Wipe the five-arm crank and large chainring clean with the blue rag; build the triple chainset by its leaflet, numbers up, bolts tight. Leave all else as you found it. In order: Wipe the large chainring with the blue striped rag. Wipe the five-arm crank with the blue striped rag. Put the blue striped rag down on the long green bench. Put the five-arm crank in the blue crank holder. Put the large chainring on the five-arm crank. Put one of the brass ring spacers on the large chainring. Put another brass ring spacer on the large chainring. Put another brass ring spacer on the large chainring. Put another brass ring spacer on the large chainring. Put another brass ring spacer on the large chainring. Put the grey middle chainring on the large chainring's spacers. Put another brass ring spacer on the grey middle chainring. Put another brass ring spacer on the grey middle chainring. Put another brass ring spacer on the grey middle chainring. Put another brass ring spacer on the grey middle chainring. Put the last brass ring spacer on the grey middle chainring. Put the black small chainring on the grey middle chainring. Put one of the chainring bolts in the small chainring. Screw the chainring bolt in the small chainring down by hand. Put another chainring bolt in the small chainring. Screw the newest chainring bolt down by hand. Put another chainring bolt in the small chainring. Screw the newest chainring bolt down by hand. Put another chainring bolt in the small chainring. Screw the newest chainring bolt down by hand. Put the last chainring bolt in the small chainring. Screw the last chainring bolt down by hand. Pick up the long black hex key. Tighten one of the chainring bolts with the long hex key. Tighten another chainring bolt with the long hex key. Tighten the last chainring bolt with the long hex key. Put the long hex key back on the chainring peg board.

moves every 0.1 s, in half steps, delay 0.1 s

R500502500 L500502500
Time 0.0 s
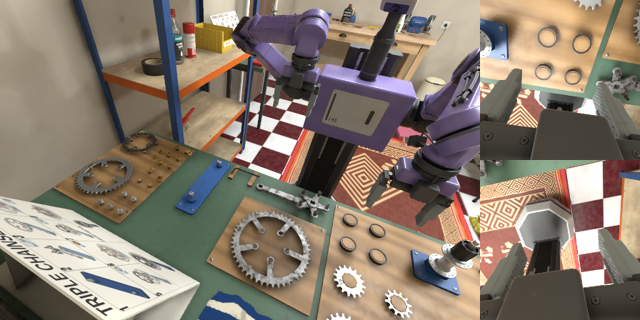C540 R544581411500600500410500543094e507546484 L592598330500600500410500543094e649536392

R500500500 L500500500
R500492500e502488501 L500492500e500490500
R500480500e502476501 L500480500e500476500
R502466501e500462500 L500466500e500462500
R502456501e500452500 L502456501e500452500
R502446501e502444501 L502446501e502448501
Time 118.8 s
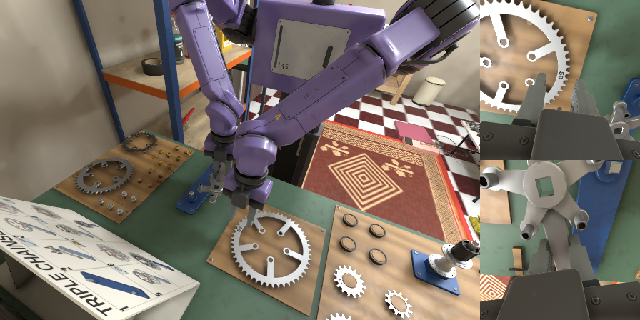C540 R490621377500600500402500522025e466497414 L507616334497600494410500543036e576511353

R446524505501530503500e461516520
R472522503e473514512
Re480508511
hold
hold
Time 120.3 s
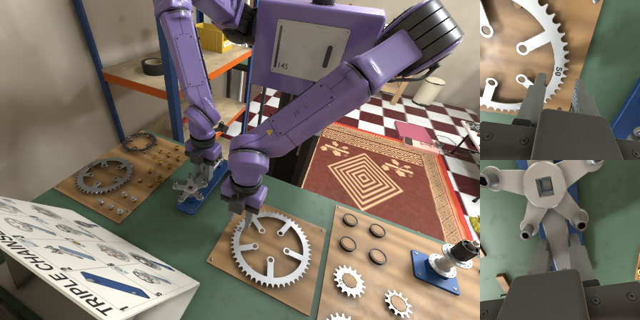C540 R479627378500600499410500543025e463499415 L506623337500600500409500542036e574517352

R501514498
R501514498
R501514498
R503514499
R503510499
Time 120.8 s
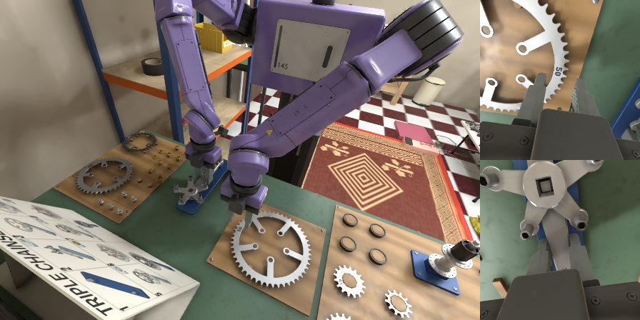C540 R479630378500600499410500543025e463501414 L506623337500600500409500542036e574517352

hold
hold
R503504499500500500521 L504522500
L504542500e478538506
L504554500
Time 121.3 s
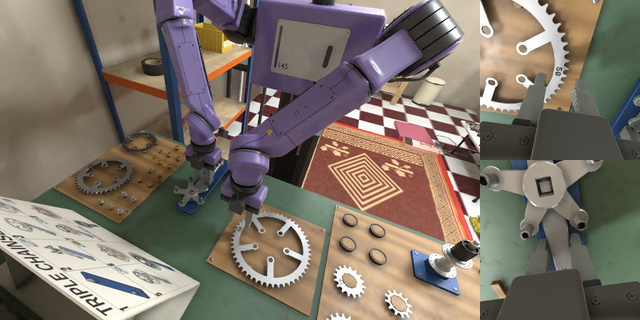C540 R479631378500600499410500543042e464502413 L507623337500600500409500542036e574517352

R502496496 L503550499
R501472498 L503538499
R498448506 L502530501500502500500
R478436532 L502518501
R455442566500500500483e444452596 L504510502500500500464
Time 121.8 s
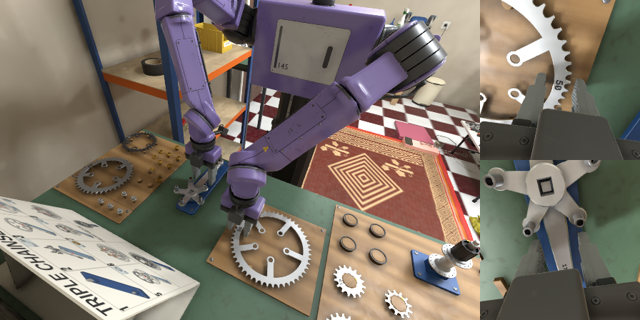C540 R478627378500600499410500543046e463500415 L507633337500600500410500543036e572525352

R431462597e433460611
R418484617e430474618
R410498625e433484622
R410504629e440492626
R413506628e445500629
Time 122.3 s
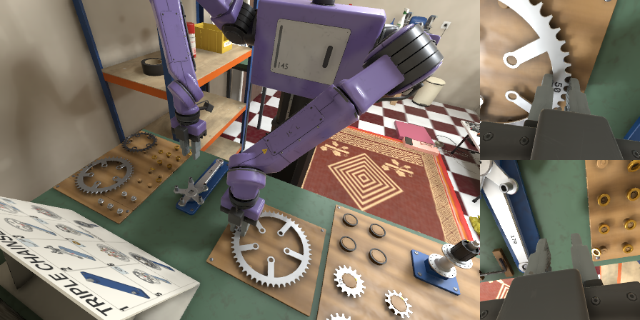C540 R464619397500600499410501543029e454490435 L507634337500600500410500543020e572525352

R418516622e454510619 L503498499
R440540590e458528569 L503482499
R465560557e464542517 L503462499500504500500
R487554525 L503440499500518500500
R496532509 L502430501500534500500
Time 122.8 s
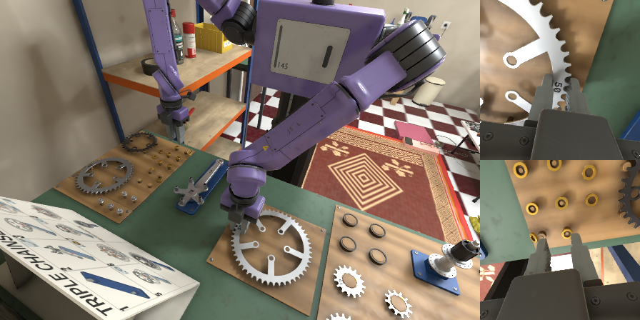C540 R448624420501600498410502543029e446491451 L506631337500600500410500543020e573523352

R502510501 L496428516500548500500
L487436531500556500500e496476509
L476456551501560498500
L467476562501560498500
L463494567501562498500
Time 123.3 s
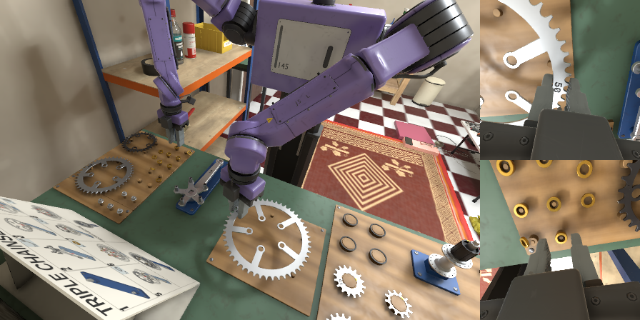C540 R448628421500600499410501543029e445493449 L504617341499600500429499570020e576515352

L463500571500562500500
L462502573500560500500
L464500574500560500500e453524530
L463502571500560500500e454528531
L463502571500560500500e454530532
